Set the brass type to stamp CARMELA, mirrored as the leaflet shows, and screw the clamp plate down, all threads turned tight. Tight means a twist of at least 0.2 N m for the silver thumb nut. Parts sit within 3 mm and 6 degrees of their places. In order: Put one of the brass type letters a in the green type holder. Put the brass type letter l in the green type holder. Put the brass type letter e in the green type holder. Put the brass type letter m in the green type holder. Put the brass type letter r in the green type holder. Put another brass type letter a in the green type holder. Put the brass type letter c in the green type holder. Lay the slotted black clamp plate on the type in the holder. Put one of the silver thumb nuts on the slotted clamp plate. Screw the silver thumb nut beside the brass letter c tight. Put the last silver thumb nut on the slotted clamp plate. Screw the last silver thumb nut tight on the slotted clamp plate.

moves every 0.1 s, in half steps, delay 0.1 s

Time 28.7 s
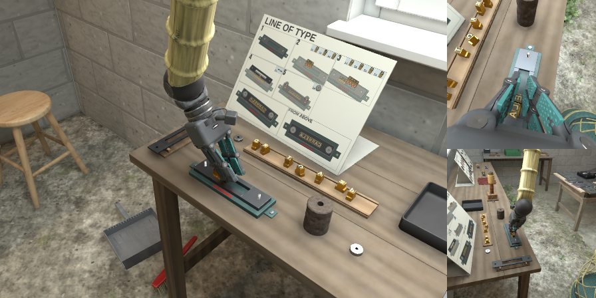C537 R503645430543586473431512428015e489493384

R499508504490500510500
R501508506489500509500
R498506506492500509500
R494504508
R493502507
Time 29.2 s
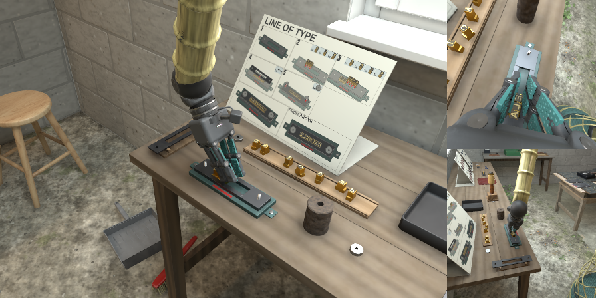C537 R503646431536587465431500428015e490497385

hold
hold
R496502502500500500510
R498498499500500500507
R500486500
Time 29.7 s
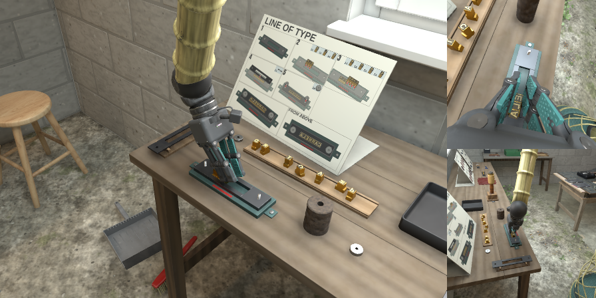C537 R503646431537586465431500428015e489497386

R506468499502498501500
R520448499503488502500
R540436501507474505500
R565454504507460507500
R584478502509448508500
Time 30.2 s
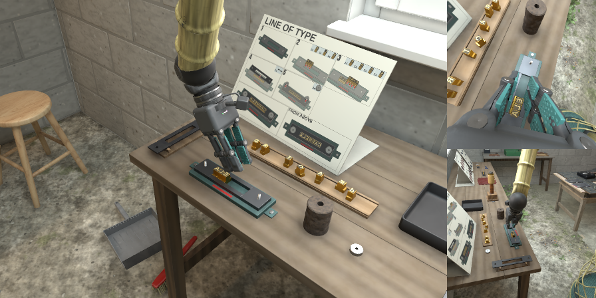C537 R510635432539588474442501419022e492488374

R594490502507444507500
R591490502505444506500
R588490503503444507500
R585490501501444506500
R584494498499446504500
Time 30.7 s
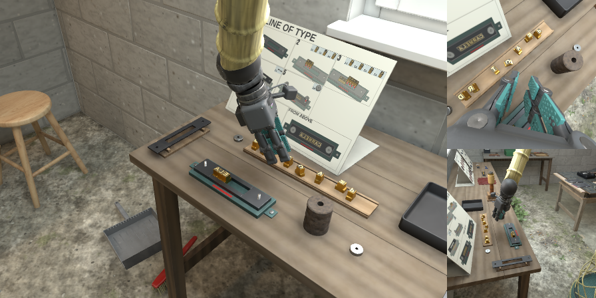C537 R534632433539592499491502400022e499489354

R582496498499448502500
R579498499499448502500
R574500498497450501500
R569500495498452499500
R566502492498454499500
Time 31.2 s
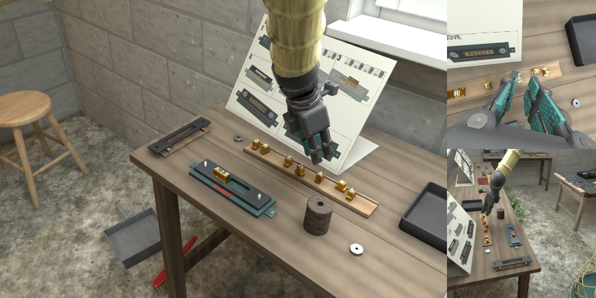C537 R556631433533593515539501408022e504497341

R563506490497456501500
R557512491498460503500
R541530494498472503500
R522544496499484502500
R507534500500492500500
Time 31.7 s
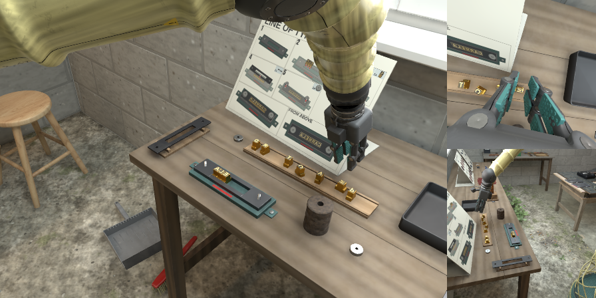C537 R571636431524594523568500427022e509512334

R499516502
hold
hold
hold
R498500499
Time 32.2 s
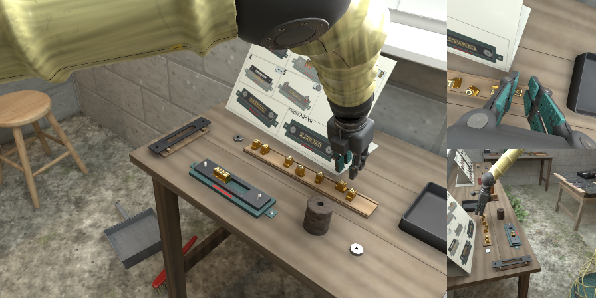C537 R571639431524594524570500428022e509514334

hold
hold
R498514503
R498528503501498498500
R499532502
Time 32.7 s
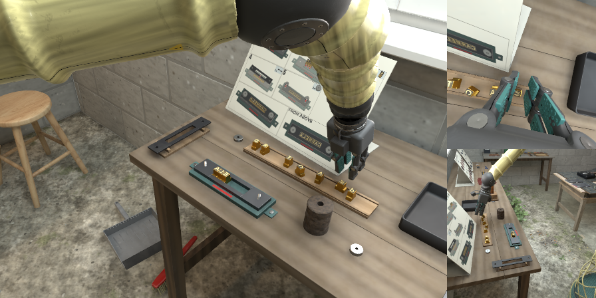C537 R571641431524594524570500428022e509515335

R498524499
R497516501
R497508501
R497504501
hold
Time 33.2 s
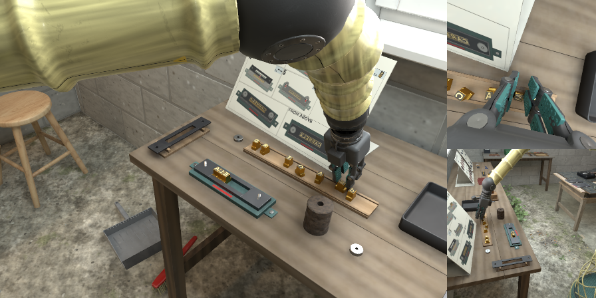C537 R571647432524594524570500429022e509518336

hold
R500498500498500499478
hold
hold
R497500501
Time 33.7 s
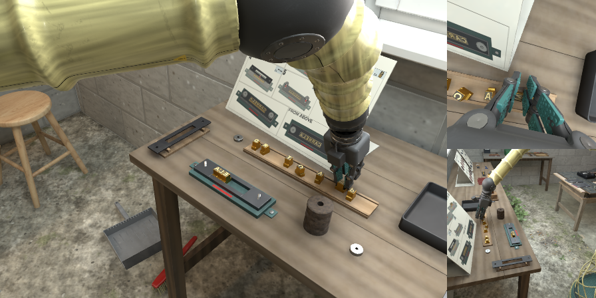C537 R571647432525594524570499429015e509518337

hold
hold
R500486500
R500470500
R494444501500504500500
R486426503501510498500
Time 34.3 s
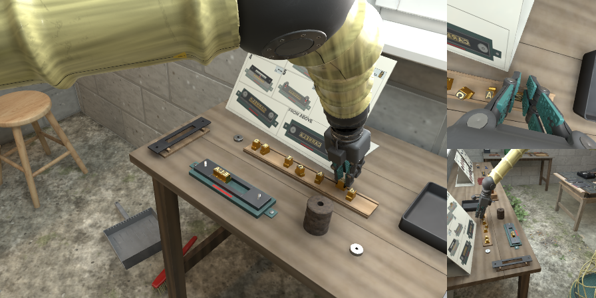C537 R571645432525594524570499429015e509517336

R468440504503524499500e486436503
R451466505504536501500e483434525
R442484506504540501500
R436490504503544502500
R433492502505546503500
